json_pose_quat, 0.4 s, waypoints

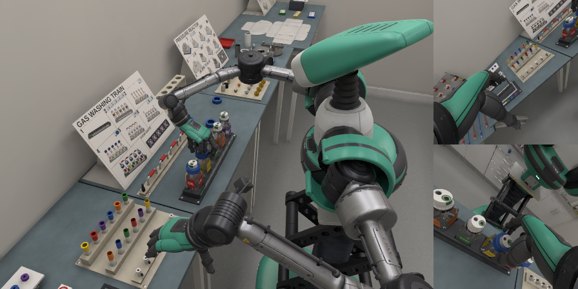R 468 -101 129, -1 3 -100, -99 15 1, 55, tips 15 11 124, 24 81 125, 6 82 125, -10 40 66, -21 39 60. L 378 434 298, -1 0 -100, -94 34 1, 96, tips 15 12 123, 21 -106 124, 4 -106 125, -13 -107 122, -28 -104 102. Base. Camera 231 828 908, 15 -77 -62, -98 -18 -2
{"right": {"position": [0.468, -0.101, 0.129], "rotation": [0.004, -0.652, 0.758, 0.013], "gripper": 0.055, "thumb": [0.015, 0.011, 0.124], "index": [0.024, 0.081, 0.125], "middle": [0.006, 0.082, 0.125], "ring": [-0.010, 0.040, 0.066], "little": [-0.021, 0.039, 0.060]}, "left": {"position": [0.378, 0.434, 0.298], "rotation": [0.005, 0.575, -0.818, -0.001], "gripper": 0.096, "thumb": [0.015, 0.012, 0.123], "index": [0.021, -0.106, 0.124], "middle": [0.004, -0.106, 0.125], "ring": [-0.013, -0.107, 0.122], "little": [-0.028, -0.104, 0.102]}, "base": [0.000, 0.000, 0.000]}

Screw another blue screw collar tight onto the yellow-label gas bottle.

{"right": {"position": [0.468, -0.102, 0.129], "rotation": [0.001, -0.653, 0.757, 0.009], "gripper": 0.046, "thumb": [0.015, 0.016, 0.124], "index": [0.024, 0.077, 0.125], "middle": [0.006, 0.078, 0.125], "little": [-0.021, 0.039, 0.059]}, "left": {"position": [0.378, 0.433, 0.298]}}
